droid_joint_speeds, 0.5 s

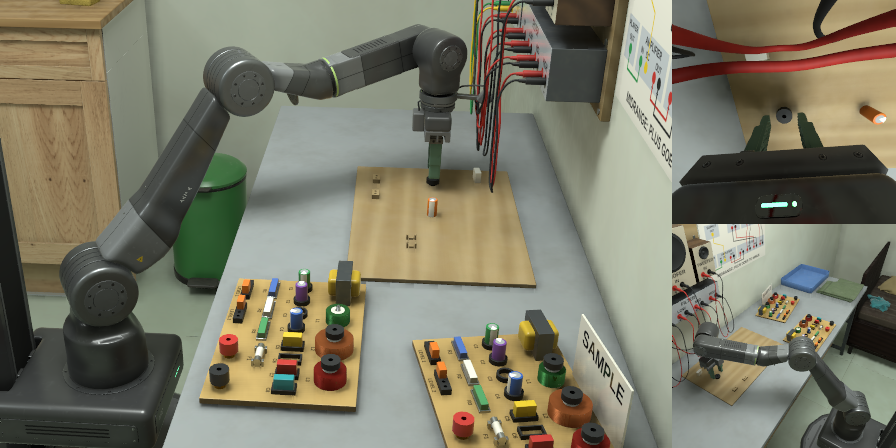R joints -30 46 32 0 102 29, 649 259 45, 0 0 -100, 1 -100 0, 38. Torso joints 91. Base. Camera 565 -1333 735, -6 89 -46, 100 7 1

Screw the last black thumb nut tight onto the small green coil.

[0.00, 0.00, 0.07, 0.00, -0.06, 0.12, 0.65, 0.000, 0.000, 0.000, 0.000]
